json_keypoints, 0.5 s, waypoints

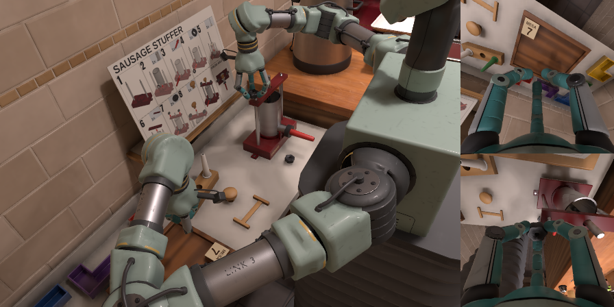R 492 -238 284, -4 -1 -100, -46 -89 2, 27, tips 0 -21 146, 18 11 146, -19 11 146. L 409 257 257, 13 -8 -99, -77 62 -15, 17, tips 0 17 146, 14 -9 146, -14 -8 146. Base. Camera 1 602 921, 43 -60 -68, -85 -51 -10
{"right": {"points": [497.0, -237.5, 403.9, 502.8, -217.4, 283.5, 481.1, -259.0, 284.6], "thumb": [0.0, -20.8, 146.4], "index": [18.4, 10.8, 146.0], "middle": [-19.0, 11.3, 146.1]}, "left": {"points": [393.5, 266.7, 375.5, 394.4, 268.9, 254.1, 422.9, 245.9, 259.5], "thumb": [0.0, 16.6, 146.5], "index": [14.1, -8.5, 146.2], "middle": [-14.0, -8.5, 146.4]}, "base": [0.0, 0.0, 0.000]}

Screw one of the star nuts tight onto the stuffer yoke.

{"right": {"points": [498.1, -265.5, 403.4, 503.5, -250.1, 283.5, 491.7, -280.1, 283.4], "thumb": [0.0, 0.5, 135.2], "index": [-5.6, -4.8, 130.1], "middle": [4.0, -6.7, 130.1]}, "left": {"points": [393.8, 266.6, 375.5, 394.7, 268.7, 254.1, 422.9, 246.0, 259.5], "thumb": [0.0, 15.8, 146.5], "index": [13.8, -8.2, 146.5], "middle": [-13.7, -8.1, 146.7]}}
